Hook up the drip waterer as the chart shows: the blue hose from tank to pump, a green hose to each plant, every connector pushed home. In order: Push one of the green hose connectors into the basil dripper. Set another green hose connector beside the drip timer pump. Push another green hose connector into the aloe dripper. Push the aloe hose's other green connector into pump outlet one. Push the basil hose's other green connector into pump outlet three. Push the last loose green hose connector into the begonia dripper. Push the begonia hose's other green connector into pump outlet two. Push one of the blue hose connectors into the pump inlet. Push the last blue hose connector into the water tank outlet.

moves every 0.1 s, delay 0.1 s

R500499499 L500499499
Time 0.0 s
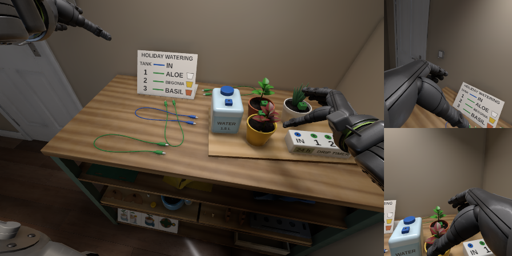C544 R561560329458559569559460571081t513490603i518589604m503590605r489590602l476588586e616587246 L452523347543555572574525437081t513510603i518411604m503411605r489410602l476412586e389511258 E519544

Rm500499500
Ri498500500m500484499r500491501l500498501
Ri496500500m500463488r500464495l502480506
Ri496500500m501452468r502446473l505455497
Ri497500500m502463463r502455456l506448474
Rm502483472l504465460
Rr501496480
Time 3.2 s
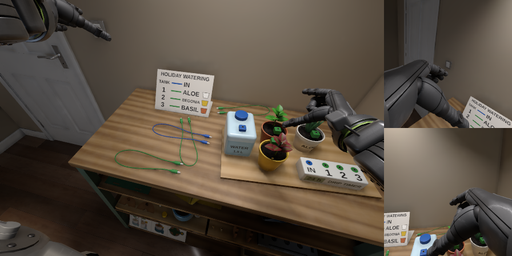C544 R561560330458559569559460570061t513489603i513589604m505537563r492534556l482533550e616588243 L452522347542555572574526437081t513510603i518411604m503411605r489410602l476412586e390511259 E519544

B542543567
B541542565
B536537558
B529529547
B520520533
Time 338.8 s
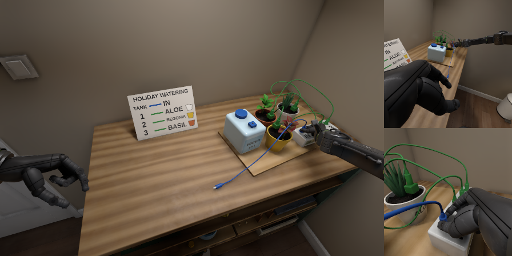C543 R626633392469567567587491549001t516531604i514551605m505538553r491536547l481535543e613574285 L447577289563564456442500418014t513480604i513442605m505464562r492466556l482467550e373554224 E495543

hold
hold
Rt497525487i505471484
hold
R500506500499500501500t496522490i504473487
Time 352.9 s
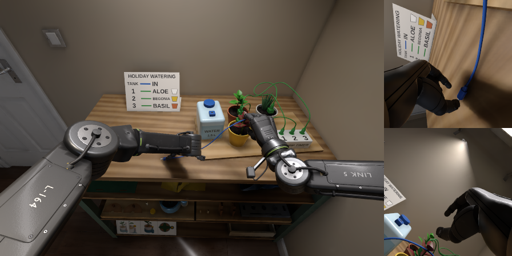C543 R544590353489553584476416549014t513521604i513558606m505537562r492534555l482533550e620559277 L476644364445583493513500401014t513480604i513442605m505464562r492466556l482467550e450567305 E495543

L499514498e502519496
L499512499e503516496
L499508499e502513497
L499504499
L499502498500500500500
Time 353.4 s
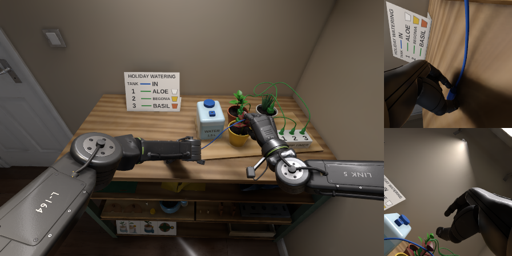C543 R544590353489553584476416549014t513521604i513558606m505537562r492534555l482533550e620559277 L476650364445583493513500401014t513480604i513442605m505464562r492466556l482467550e451573304 E495543

hold
Lt500495500i500505500
hold
hold
Lt500496500i500507500
hold
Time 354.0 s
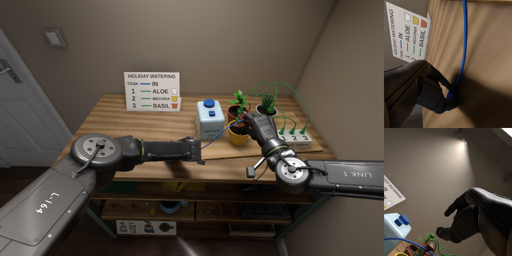C543 R544590353489553584476416549014t513521604i513558606m505537562r492534555l482533550e620559277 L476650365445583493513500401009t512476604i512444606m505464562r492466556l482467550e451574304 E495543

Lt500497500i501507499
Lt500496500i501506499
Lt501491497i503515495r500500499l500500499
Lt502481492i504524490m500500498r500500497l500500498
Lt503475488i506531485m500500497
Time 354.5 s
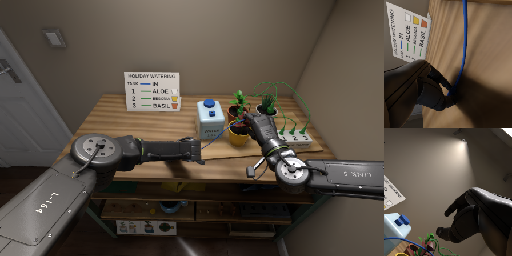C543 R544590353489553584476416549014t513521604i513558606m505537562r492534555l482533550e620559277 L476650365445583493513500401003t513471604i513447606m505464562r492466556l482467550e451574304 E495543

L499499498l500500498
L500496498i504530485m500500497r500500498l500500498
L499490499t504477489i505528486m500500497r500500498
L499482499t503481492i504523489r500500498l501500498
L498475499t503489496i502514494m500500497r500500498e495483505
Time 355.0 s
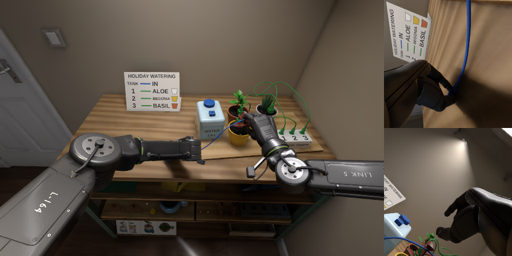C543 R544590353489553584476416549014t513521604i513558606m505537562r492534555l482533550e620559277 L476649364445583493513500401001t512470604i514451606m506463558r492466552l482467547e450573304 E495543

L499469498t502495499i501508498r500500498l500499498e496475506
L499471499t502495499i501506498m500500498r500500498l500500498e498474505
Lt501493498m500499498r500499498l500500498
Ll500499499
Lt500493498m500499500l500499500
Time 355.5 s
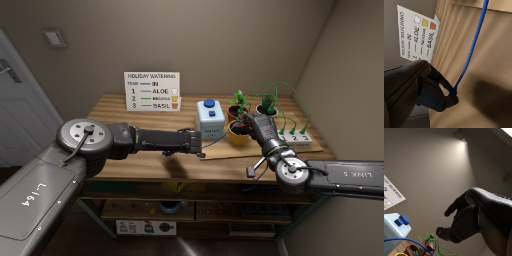C543 R544590353489553584476416549014t513521604i513558606m505537562r492534555l482533550e620559277 L476639364445583493513500401003t514473604i513451606m506463554r492466549l482466544e448565306 E495543

L499498499t500492498i501508498r499499500
Lt500490497i501509497m500500499r499499499
Lt501490497i501510497m500500499l500500499
L499499498r500499499
L500494499501499499500
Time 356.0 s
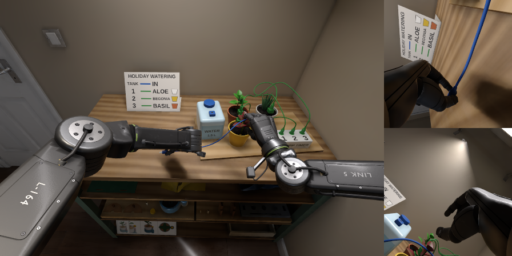C543 R544590353489553584476416549014t513521604i513558606m505537562r492534555l482533550e620559277 L476638364445583493513500401003t513472604i513450606m506462553r491465548l482465544e448564306 E495543

L503484501502499497500t501491497i501509497
L506473504503498492500e495479502
L508466505505496486500e491468502
L509462506507495482500
L510461507508494479500
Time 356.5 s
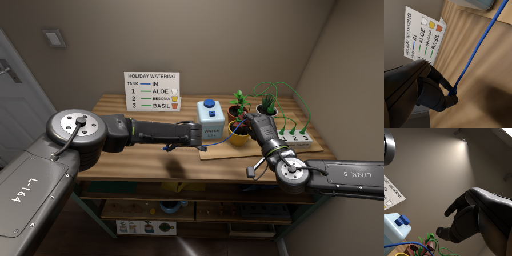C543 R544590353489553584476416549014t513521604i513558606m505537562r492534555l482533550e620559277 L478632366451587494515502401003t513472604i513450606m506462553r491464547l482465543e446559306 E495543

L512461509508494478500t501490497
L513463510509494478500
L514464511509494478500
L516466512509494478500t501491497e489488498
L518467513509494477500e491490498
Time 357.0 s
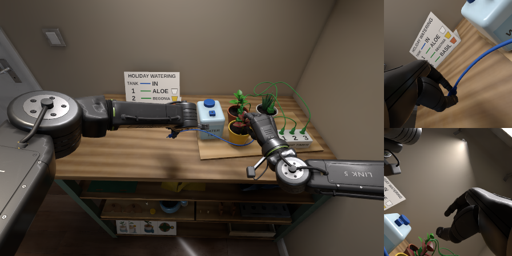C543 R544590353489553584476416549014t513521604i513558606m505537562r492534555l482533550e620559277 L484617370478598502525508403003t513472604i513450606m506462553r491464547l482465543e439550306 E495543

L519468513509494477500
L519469513509494477500
L520470514509495478500
L520472516509495478500t501490497i502510497e499507501
L521474517509494478500t501487496i502512496
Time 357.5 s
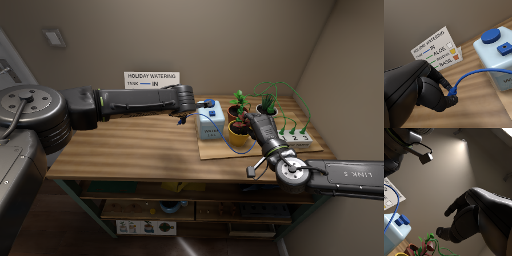C543 R544590353489553584476416549014t513521604i513558606m505537562r492534555l482533550e620559277 L493605376508599514535510407003t513472604i513450606m506462553r491464547l482465543e436547305 E495543

L522476518509494477500t501485495i502514495
L523478519509494477500t502484494i503516494
L524481520509494477500t502483494i503517493
L524483521509494478500t502482493i503519492
L525487522509494478500
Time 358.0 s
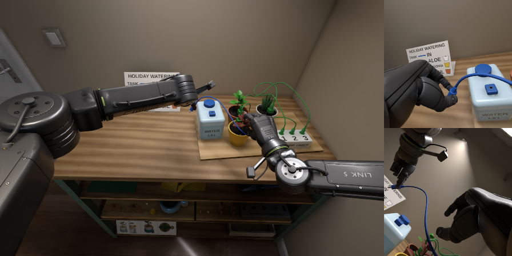C543 R545590353489553584476416549014t513521604i513558606m505537562r492534555l482533550e620559277 L503595385536589527546508411002t513471604i514450606m506462553r491464547l482465543e437551306 E495543

L526491524510494477500i501518493
L527495525510494477500t505484494i495517492
L526500525510494477500t509487496
L523507522509495480500t511487496i501515494e530520499
L518514516507496485500t509489496i499513495
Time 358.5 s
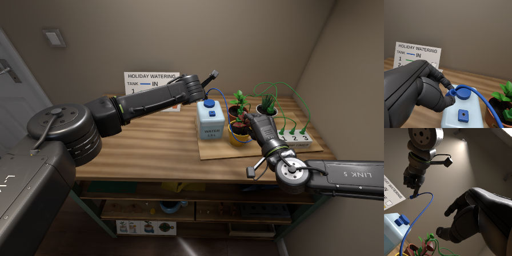C543 R544590353489553584476416549014t513521604i513558606m505537562r492534555l482533550e620559277 L515591395558570541555503416001t509471603i516451606m506462553r491464547l482465543e446558306 E495543

L512516510t507489497i498511496
L506512504502499495500t503490497i500509497
hold
Lt498493498i501507498
Lt497495499i501505499m500500501r500500501l500500501
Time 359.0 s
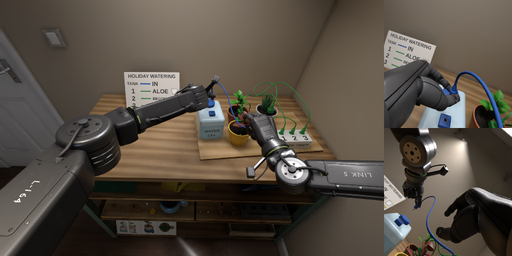C543 R544590353489553584476416549014t513521604i513558606m505537562r492534555l482533550e620559277 L520596400566559546558500418003t517472604i513451606m506462553r491464547l482465543e453563306 E495543

Lm500501502l500500502
Lm500501503r500501502
Lt500496499r500501502l501501502
hold
L498498498
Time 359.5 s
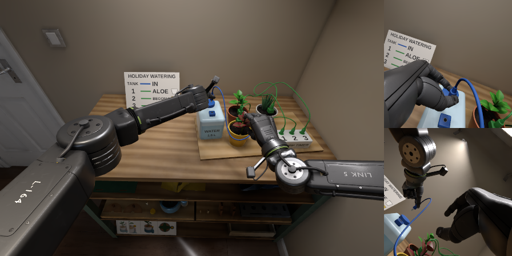C543 R544590353489553584476416549014t513521604i513558606m505537562r492534555l482533550e620559277 L520596400566559547558500418004t514473605i513450606m506463556r492465549l482466545e453563306 E495543

hold
Li500504499m500500501r500500501l500500501
Lt500497499m500500502
Li500503499r500500502
Lm500500502l500500501
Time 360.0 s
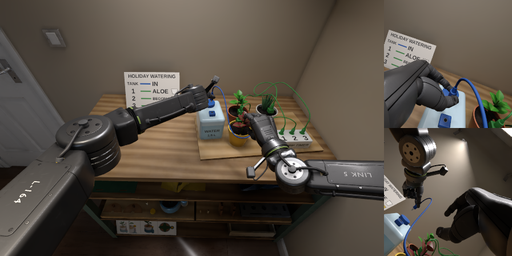C543 R544590353489553584476416549014t513521604i513558606m505537562r492534555l482533550e620559277 L520596400566559547558500418004t514473605i513450606m506463557r492465551l482466546e453563306 E495543

hold
Lt501494498i501505498
Lm500500499r500500499
Lt501493498l501500499
L499501498t501490498i501508498
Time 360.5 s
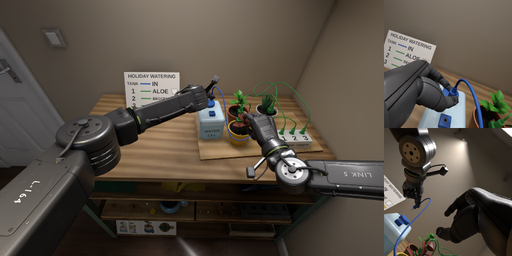C543 R544590353489553584476416549014t513521604i513558606m505537562r492534555l482533550e620559277 L520596400566559547558500418004t513473604i513451606m506463559r492465552l482466547e453563306 E495543

L502509493t501488497i502510497m500500498r500500498l500500498
L505518489t501488496i502511496m500500497
L505523489t501490497i502511497r500500498l500500498
L503522493t501493498i501509498m500500498r500499498l500499498
L501517496t501492498i501508498m500499498
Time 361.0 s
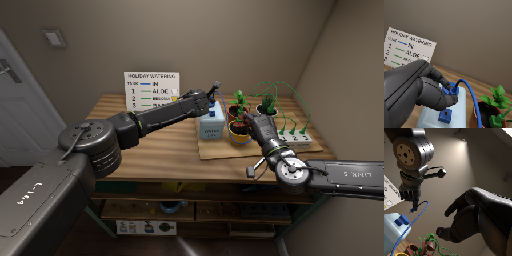C543 R544590353489553584476416549014t513521604i513558606m505537562r492534555l482533550e620559277 L521600398566559547558500418002t513472604i514450606m506463555r492465550l482466545e453566305 E495543

L500512498t500494498i500507497m500499499l500499500
L499507498t500495499i500506498m500500501r500500501
Ll501501502
Lm500501502r500501502
Lt501494498
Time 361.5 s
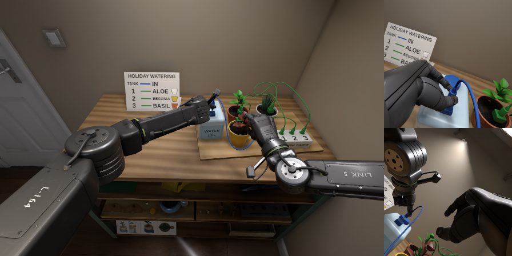C543 R544590353489553584476416549014t513521604i513558606m505537562r492534555l482533550e620559277 L522605398566559547558500418004t513473605i513450606m506463555r492465549l482465544e454569305 E495543

hold
hold
hold
hold
L499501498
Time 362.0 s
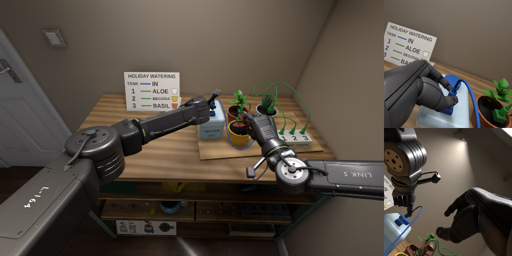C543 R544590353489553584476416549014t513521604i513558606m505537562r492534555l482533550e620559277 L522605398566559547558500418003t513473604i513450606m506463556r492465550l482466546e454569305 E495543

L499503497
L499505497
L499505497
L499504498
L499503498
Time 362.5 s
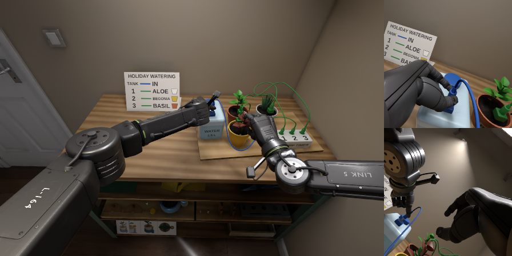C543 R544590353489553584476416549014t513521604i513558606m505537562r492534555l482533550e620559277 L522607398566559547558500418003t513472604i513450606m506463556r492465550l482466546e454570304 E495543

L499502499
Le503506498
L498501499
Lt501493498i501507498m500500501
Lt501491498i501508498
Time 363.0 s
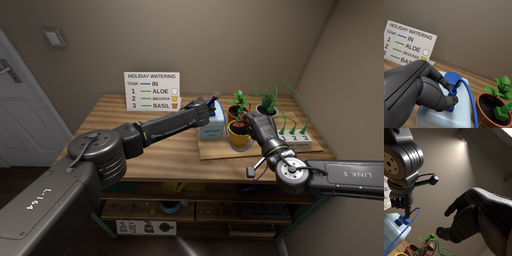C543 R544590353489553584476416549014t513521604i513558606m505537562r492534555l482533550e620559277 L522608398566559547558500418003t513472604i513450606m506463556r492465550l482466546e454571304 E495543

Lt501489497i502511497m500499500r500500499l500499499
Lt501482494i503518493m500499499
Lt502474488i505527486m500499498r500499498
Lt503471486i506529484m500500498l500500499
Li506529484m500500498
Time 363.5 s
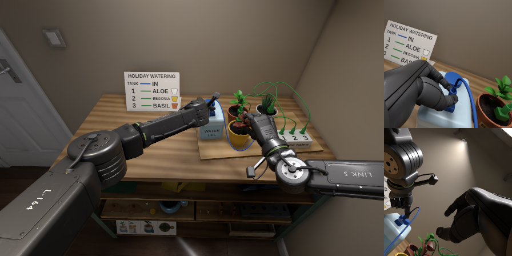C543 R544590353489553584476416549014t513521604i513558606m505537562r492534555l482533550e620559277 L521608398566559547558500418002t514471604i513451606m506462556r492465549l482466545e454572304 E495543

Lm500500498r499499498l500499499
Ll500499499
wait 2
L500501498502500501500
L500502497503500502500
L500504497503500502500
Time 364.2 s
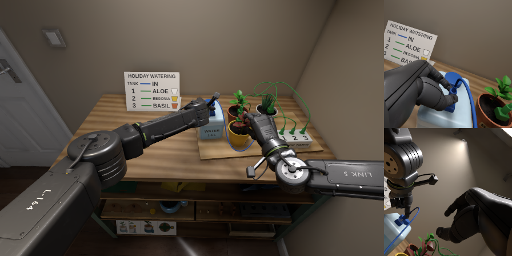C543 R544590353489553584476416549014t513521604i513558606m505537562r491534555l482533550e620559277 L521608398566559547558501418002t514471604i514451606m506462553r491464547l482465543e454572304 E495543

L500504498503500502500
L500504498
hold
hold
hold
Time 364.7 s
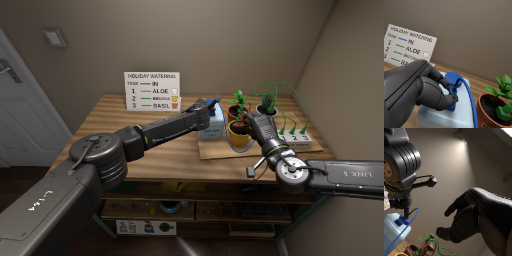C543 R544590353489553584476416549014t513521604i513558606m505537562r492534555l482533550e620559277 L522609398564559549558505418002t514471604i514451606m506462553r491464547l482465543e455573304 E495543

L499501499499500499500t501478491i504523490
L499500499498500498500t500492498i501508498
L499499499497500498500t500501500i500499500
L499498499497500498500i500501500
Li500500499
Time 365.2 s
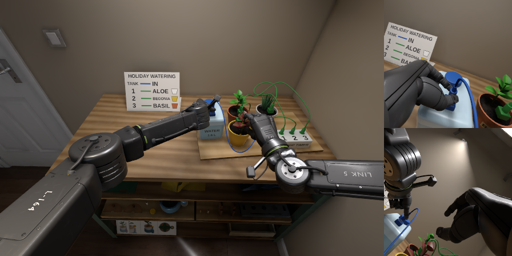C543 R544590353489553584476416549014t513521604i513558606m505537562r492534555l482533550e620559277 L522609398565559548558502418004t514472605i513449606m506462553r491464547l482465543e454573304 E495543

Lt500501500i500500499
Lt500504500i500496499
Lt499506500i499493499m500500502r500502502l501502502
Lm500501506r500501503l500501502
Lt499502500i499497500m499500505r500502506l500502504
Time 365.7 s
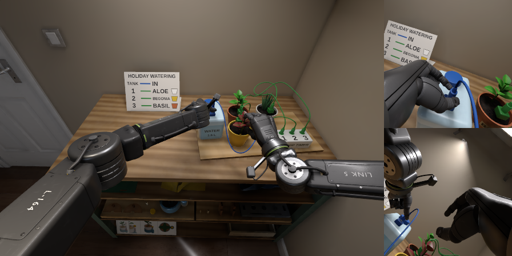C543 R544590353489553584476416549014t513521604i513558606m505537562r492534555l482533550e620559277 L522609397566559547558501418011t514477605i513445605m506462554r491465548l482466544e454572304 E495543

Lt499499500i500501500m499500505r500501504
Lm499500504
L499496498m500501503r500500502l501500501
L499494498m500500503l501500501
L498494498l501500501
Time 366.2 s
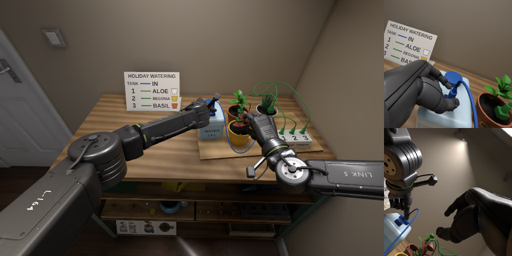C543 R544590353489553584476416549014t513521604i513558606m505537562r492534555l482533550e620559277 L522608397566559547558501418011t513477605i513444605m505464561r491466553l482467548e454572304 E495543

Lr500500502l500500501
Ll500500501
Ll500500502
L499499499
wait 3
L500501498
